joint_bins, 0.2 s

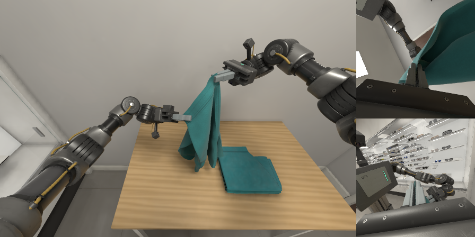R joints 92 30 -76 61 -67 83 -143, 562 -123 571, -47 89 0, 89 47 0, 4. L joints 59 12 -46 64 -68 56 70, 524 -41 428, -41 -87 26, 61 -47 -63, 4. Torso joints 875. Base. Head 0 42. Camera 134 0 777, 74 0 -67, 0 -100 0

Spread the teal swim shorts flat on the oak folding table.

128 128 128 128 128 128 128 0 128 128 128 128 128 128 128 12 128 128 128 128 128 128
